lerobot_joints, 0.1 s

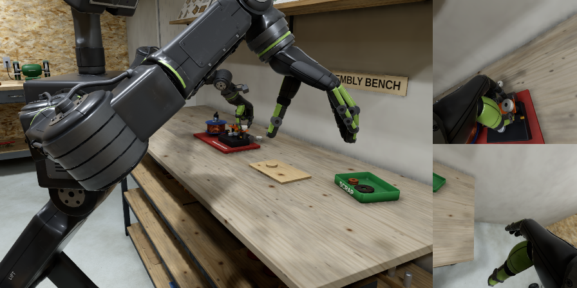R joints 100 52 -64 103 -105 98 -134, 500 -247 293, 0 0 -100, 100 0 0, 96, tips 15 -12 123, 21 106 124, 4 106 125, -13 107 122, -28 104 102. L joints 39 111 -54 104 69 -51 61, 349 629 98, 0 1 -100, -66 -75 0, 18, tips 14 -24 124, 15 -71 125, 6 -43 75, -10 -41 66, -21 -39 59. Torso joints 388. Base. Camera 428 -825 435, -13 95 -27, 99 13 -1
{"right_j1.pos": 100.0, "right_j2.pos": 52.2, "right_j3.pos": -63.5, "right_j4.pos": 103.0, "right_j5.pos": -104.8, "right_j6.pos": 97.9, "right_j7.pos": -133.9, "right_grip.pos": 100, "right_thumb_x.pos": 15.0, "right_thumb_y.pos": -12.1, "right_thumb_z.pos": 123.1, "right_index_x.pos": 21.1, "right_index_y.pos": 105.7, "right_index_z.pos": 124.2, "right_middle_x.pos": 4.0, "right_middle_y.pos": 106.3, "right_middle_z.pos": 125.3, "right_ring_x.pos": -12.5, "right_ring_y.pos": 106.7, "right_ring_z.pos": 121.6, "right_little_x.pos": -28.1, "right_little_y.pos": 104.4, "right_little_z.pos": 102.2, "left_j1.pos": 39.1, "left_j2.pos": 110.9, "left_j3.pos": -53.8, "left_j4.pos": 103.7, "left_j5.pos": 69.4, "left_j6.pos": -51.5, "left_j7.pos": 61.3, "left_grip.pos": 19, "left_thumb_x.pos": 14.4, "left_thumb_y.pos": -23.6, "left_thumb_z.pos": 124.3, "left_index_x.pos": 15.3, "left_index_y.pos": -70.6, "left_index_z.pos": 125.2, "left_middle_x.pos": 6.5, "left_middle_y.pos": -43.3, "left_middle_z.pos": 74.5, "left_ring_x.pos": -10.2, "left_ring_y.pos": -40.5, "left_ring_z.pos": 65.7, "left_little_x.pos": -21.1, "left_little_y.pos": -39.2, "left_little_z.pos": 59.0, "t1.pos": 388.0, "forward.pos": 0.0, "left.pos": 0.0, "turn_left.pos": 0.0}

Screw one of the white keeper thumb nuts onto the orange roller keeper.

{"right_j1.pos": 100.0, "right_j2.pos": 52.2, "right_j3.pos": -63.5, "right_j4.pos": 103.0, "right_j5.pos": -104.8, "right_j6.pos": 97.9, "right_j7.pos": -134.0, "right_grip.pos": 100, "right_thumb_x.pos": 14.9, "right_thumb_y.pos": -12.0, "right_thumb_z.pos": 123.1, "right_index_x.pos": 21.1, "right_index_y.pos": 105.6, "right_index_z.pos": 124.3, "right_middle_x.pos": 3.9, "right_middle_y.pos": 106.3, "right_middle_z.pos": 125.3, "right_ring_x.pos": -12.6, "right_ring_y.pos": 106.7, "right_ring_z.pos": 121.6, "right_little_x.pos": -28.2, "right_little_y.pos": 104.3, "right_little_z.pos": 102.2, "left_j1.pos": 38.9, "left_j2.pos": 110.4, "left_j3.pos": -53.2, "left_j4.pos": 103.9, "left_j5.pos": 68.3, "left_j6.pos": -53.3, "left_j7.pos": 64.0, "left_grip.pos": 17, "left_thumb_x.pos": 15.0, "left_thumb_y.pos": -26.0, "left_thumb_z.pos": 124.3, "left_index_x.pos": 15.3, "left_index_y.pos": -68.5, "left_index_z.pos": 125.2, "left_middle_x.pos": 6.4, "left_middle_y.pos": -43.3, "left_middle_z.pos": 74.2, "left_ring_x.pos": -10.3, "left_ring_y.pos": -40.5, "left_ring_z.pos": 65.3, "left_little_x.pos": -21.2, "left_little_y.pos": -39.2, "left_little_z.pos": 58.6, "t1.pos": 388.0, "forward.pos": -0.1, "left.pos": 0.2, "turn_left.pos": 0.0}
